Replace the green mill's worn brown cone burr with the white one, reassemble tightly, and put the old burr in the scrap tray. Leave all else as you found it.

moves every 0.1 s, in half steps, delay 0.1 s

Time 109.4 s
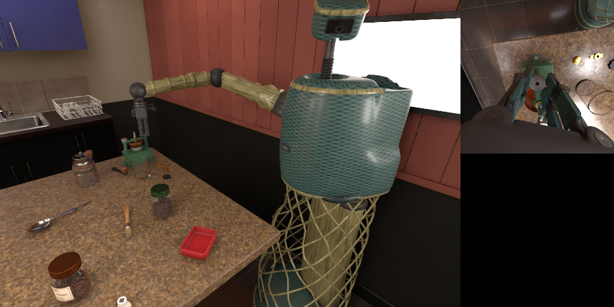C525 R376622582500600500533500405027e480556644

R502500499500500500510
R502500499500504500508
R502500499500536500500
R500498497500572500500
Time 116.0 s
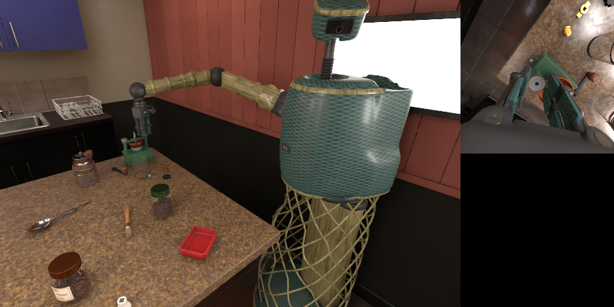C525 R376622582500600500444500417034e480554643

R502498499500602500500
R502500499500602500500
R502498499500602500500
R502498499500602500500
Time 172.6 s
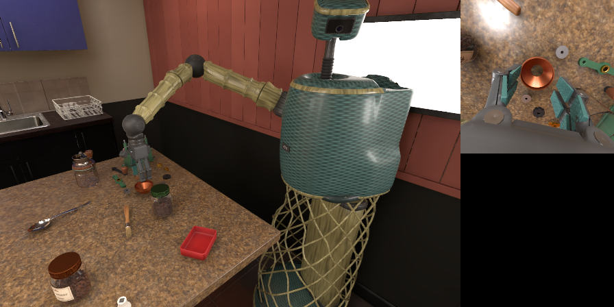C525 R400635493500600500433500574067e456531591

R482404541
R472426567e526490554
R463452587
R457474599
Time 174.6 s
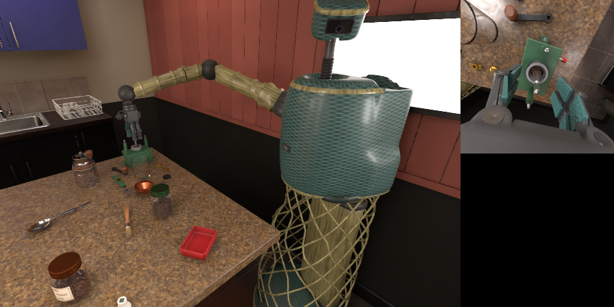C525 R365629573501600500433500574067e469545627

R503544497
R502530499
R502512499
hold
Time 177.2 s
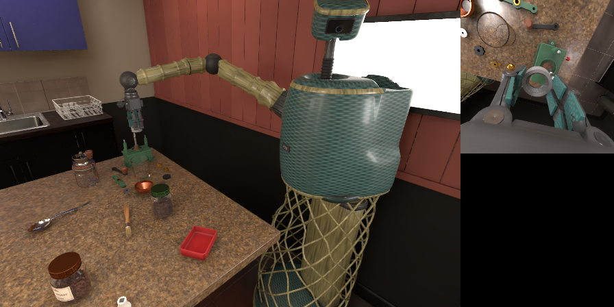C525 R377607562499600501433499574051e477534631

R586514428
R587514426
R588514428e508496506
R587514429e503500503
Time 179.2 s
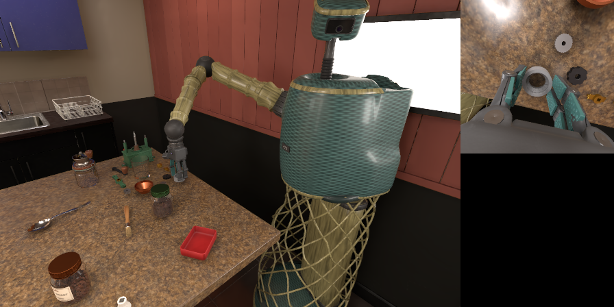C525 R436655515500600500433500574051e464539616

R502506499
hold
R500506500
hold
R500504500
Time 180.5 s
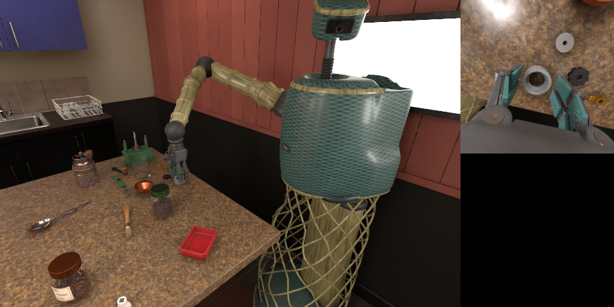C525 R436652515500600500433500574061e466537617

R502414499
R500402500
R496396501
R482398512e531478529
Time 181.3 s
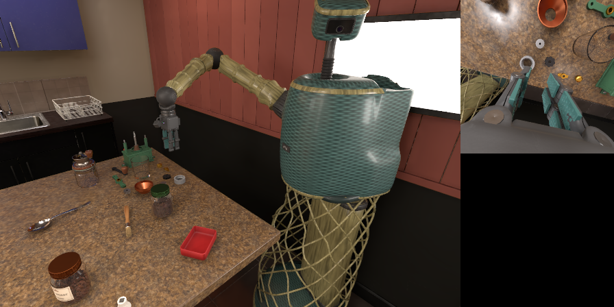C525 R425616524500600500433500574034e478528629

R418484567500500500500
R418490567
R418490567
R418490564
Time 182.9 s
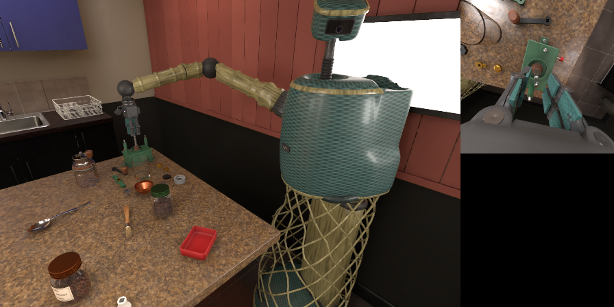C525 R365624572501600500433501574034e470542627

R503564497
R502548499
R502538499
R500520497
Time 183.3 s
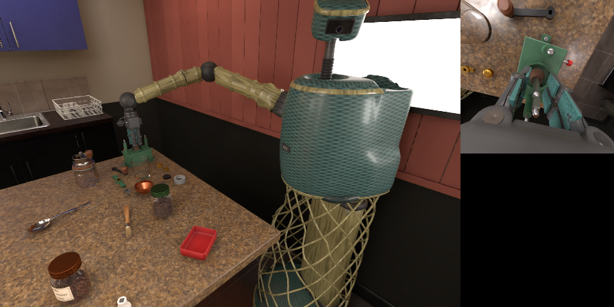C525 R365635572500600500433500574034e469546627

hold
hold
R503496497500500500467
hold
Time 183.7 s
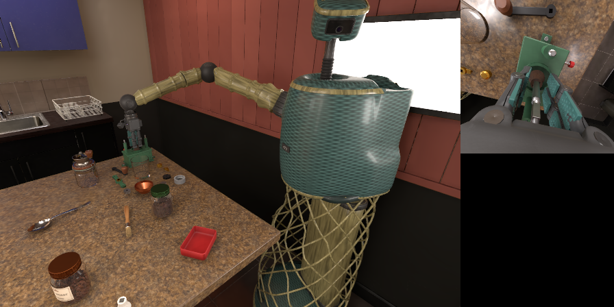C525 R365636572500600500433500574027e468547627

hold
hold
hold
hold
R502476499
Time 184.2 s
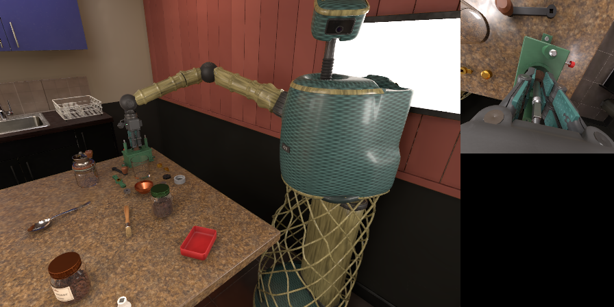C525 R366636572500600500433500574018e468547627

R502450499
R502422499
R502406499
R500392497
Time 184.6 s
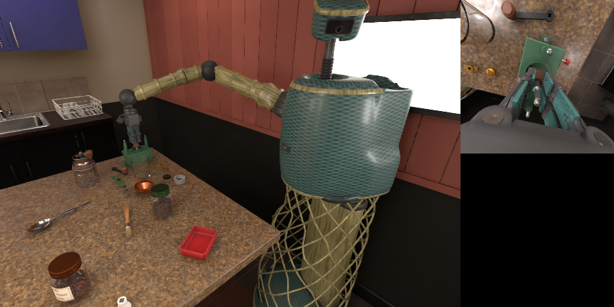C525 R366624572500600500433500574018e471541628

R504394492
R522422467500498500500
R542456435500494500500
R556482413502492499500
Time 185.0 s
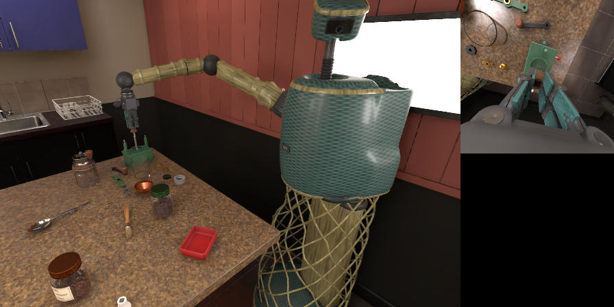C525 R368606568500600500432500573018e473534627

R559496405502492499500
R561506404500492500500e495494491
R561508404497492500500e493494488
R562508405499494498500
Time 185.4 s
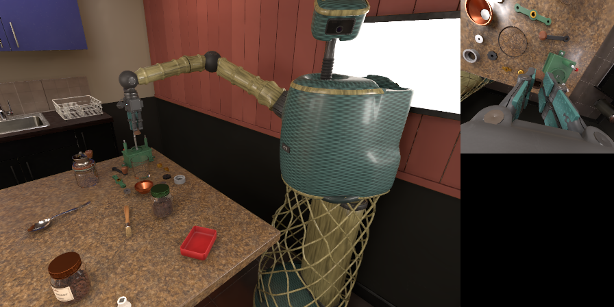C525 R381605548499600501428499569018e473531625

R564506404499494498500
R563506403499492498500
R561506404499492498500
R561506404500492500500
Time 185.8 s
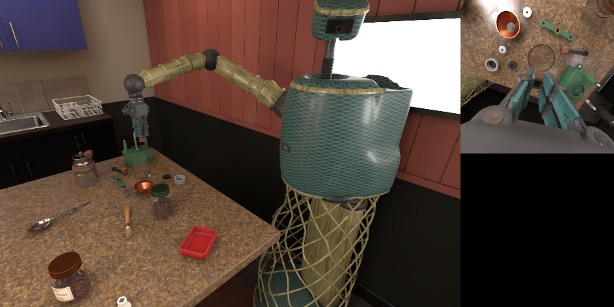C525 R395607528500600501424500565018e470527618

R561506404500492500500
R562506405499492498500
R562506405499492498500
R562506405499494498500
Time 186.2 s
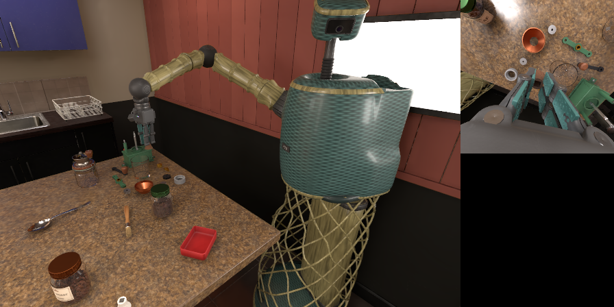C525 R408608508500600501420500560018e467522607

R559504405498494501500
R561504404498492501500
R562506405499492498500
R562506405499492498500
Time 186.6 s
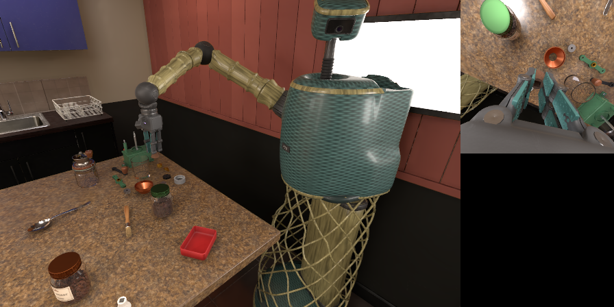C525 R421610487499600501417499556018e463518593

R559504405500492500500
R559506405500492500500e483492426
R561506407499492498500
R561506407499494498500
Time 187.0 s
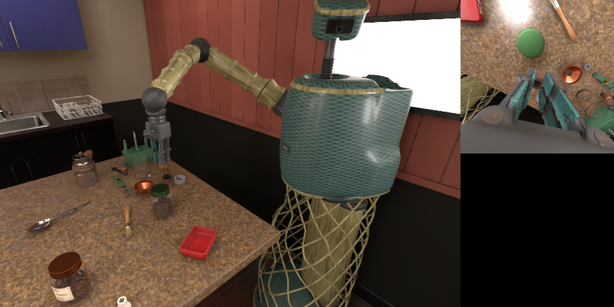C525 R435611467500600501414499551018e460515576

R561504407498494501500
R562506405498492501500
R562506405499492498500
R561506407499492498500
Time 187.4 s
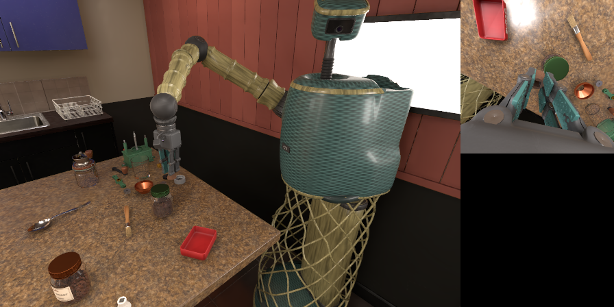C525 R448612447500600501411499546018e459513557

R558506406500492500500
R561506407498492501500
R561510407498494501500
R556522413497494500500
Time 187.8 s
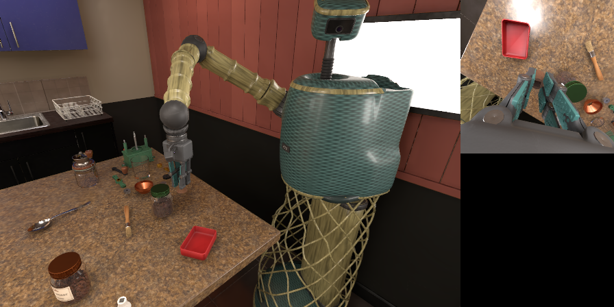C525 R461614427500600501409499541018e460513537

R547538425499492498500
R534550447500492500500
R522556467500492500500
R513562481497492500500
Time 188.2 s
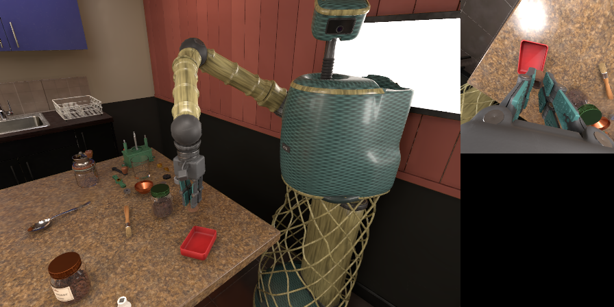C525 R470623413500600501407499536018e460519522

R506564492497492500500
R502558499500494500500
R500546500500494500500
R502526499
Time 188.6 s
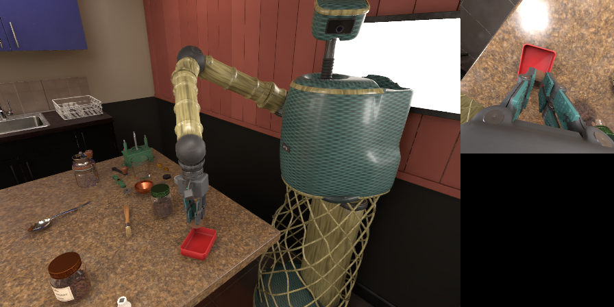C525 R471636411500600500405500531018e458525518

hold
hold
hold
hold
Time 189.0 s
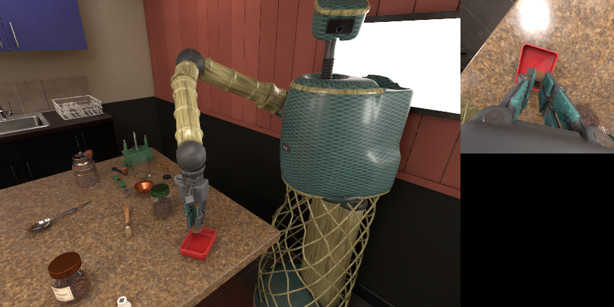C525 R472638411500600500405500530018e458526518

R498500501
hold
hold
hold
R503516495
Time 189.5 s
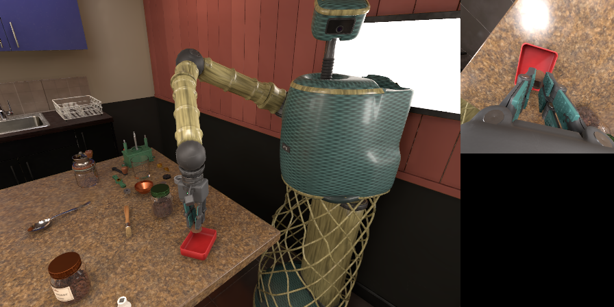C525 R471638411500600500405500530018e458526518

R506536492
R508550494
R506552495
R503544497
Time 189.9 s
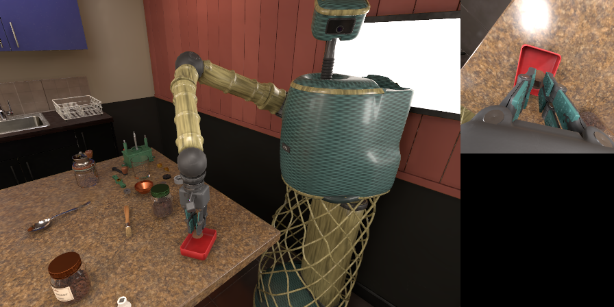C525 R473646410500600500405500530018e457531514

R502534499
R501528502
R500522500
R500512500
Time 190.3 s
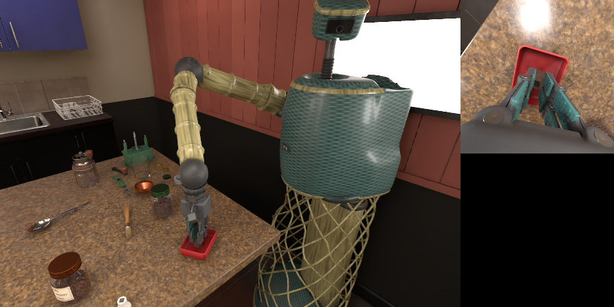C525 R473653410500600500405500530018e456534512

hold
hold
R502506499501500502512
hold
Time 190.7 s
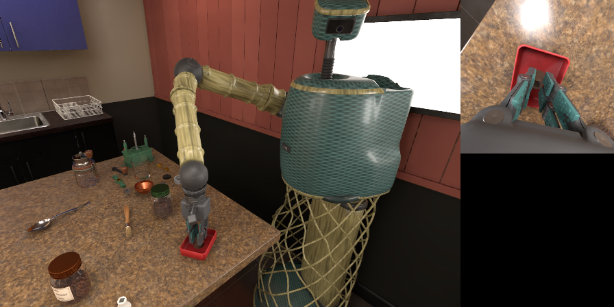C525 R473654410500600500405500530018e456534512

hold
hold
R501486502
R501464502
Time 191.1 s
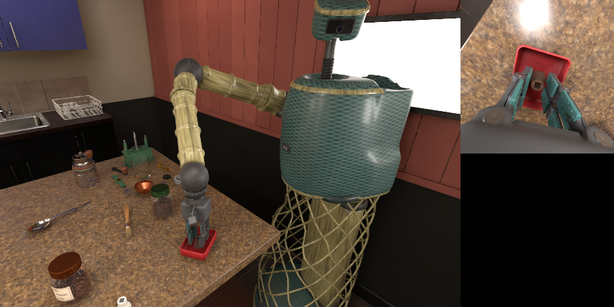C525 R473654409500600501405500530030e457534512

R491448489500502500512
R475444469500506500500
R457458447500508500500
R441480427500510500500
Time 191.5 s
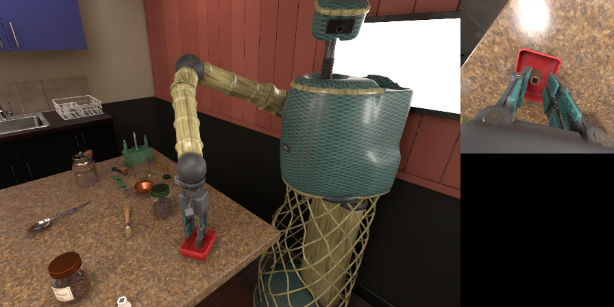C525 R469644405500600500406499533042e458531511

R433498418500510500500
R429502416500510500500
R429500416498510501500
R430500418498510501500
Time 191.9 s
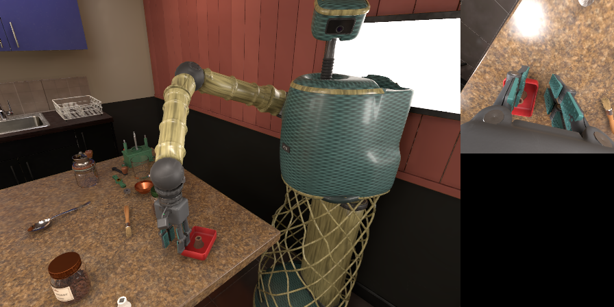C525 R455642388501600501408500540042e460541498

R430500418498510501500
R429502416498510501500
R433500418500510503500
R438500424498510504500
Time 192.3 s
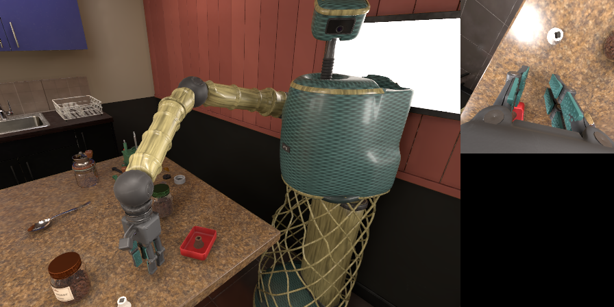C525 R440642370501600501411501546042e466555481

R446504433498510504500
R458512452500510503500
R475514469500508503500
hold
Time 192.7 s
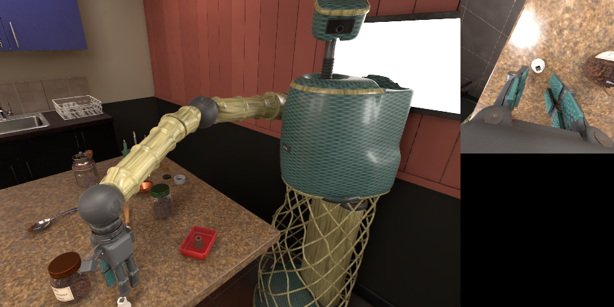C525 R430644357501600501415501553042e476567466

hold
R500500503
R498500501
R499502498500492500500
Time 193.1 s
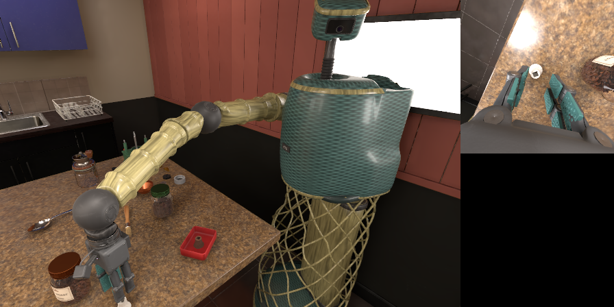C525 R429644356500600500416500554042e476568466

R500502497500478500500
R502500499500466500500
R503500500500462500500
R502502499500462500500
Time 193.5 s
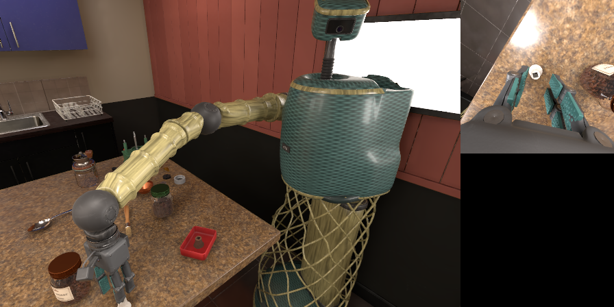C525 R429644356500600500407500537042e476568465

R503504497500462500500
R503502497500462500500
R502502499500462500500
R502504499500466500500
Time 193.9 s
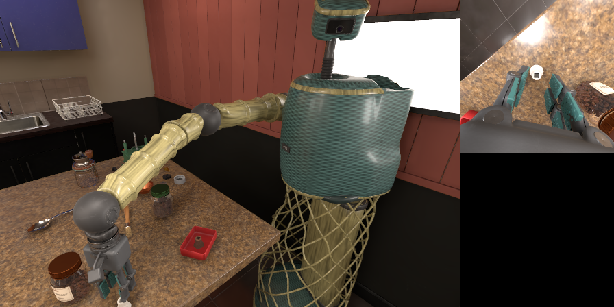C525 R430645356500600500400500509042e476570465

R503512497500474500500
R502520496498484501500
R502530499498492501500
R501534502
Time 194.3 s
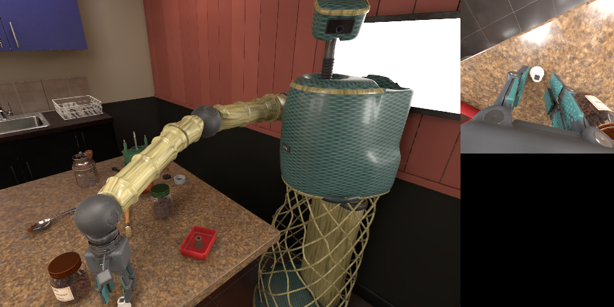C525 R430648355500600500400500492042e476572465

R500534500e505516491
R500526500
R502512499
hold
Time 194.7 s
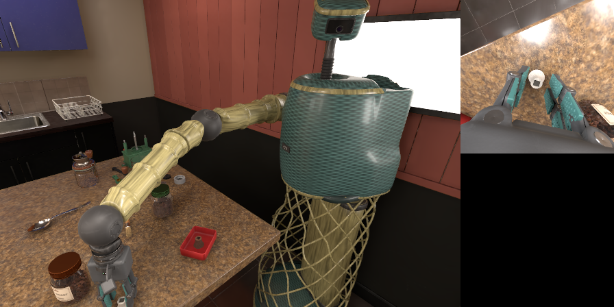C525 R430655355500600500400500492042e477575464

hold
R500500500500500500460
R500500500500500500460
R501500502500500500460
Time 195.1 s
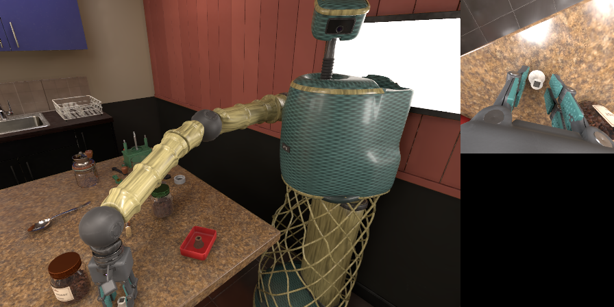C525 R430655355500600500400500492037e477575464

R501498502500500500472
hold
hold
hold
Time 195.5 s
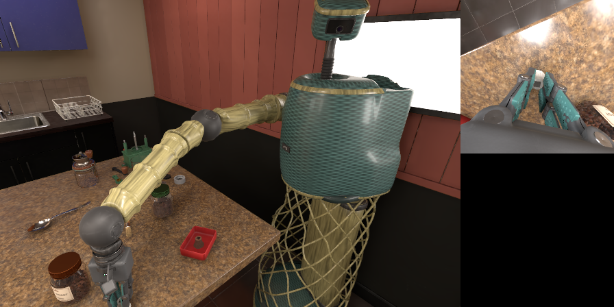C525 R430655355500600500400500492018e477575464

R500500500
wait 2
R500476500
R500450500
R501422502500504500500
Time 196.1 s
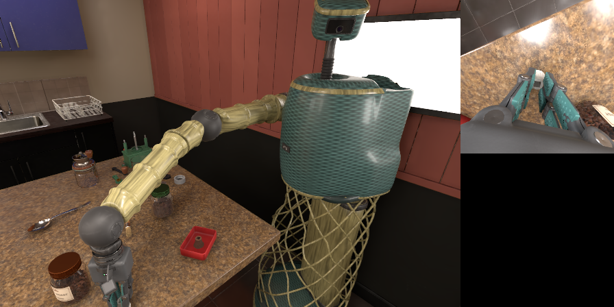C525 R430652355500600500400500492018e476572465

R503406500500510500500
R500392500502512499500
R499390506502510499500
R495394522500510500500
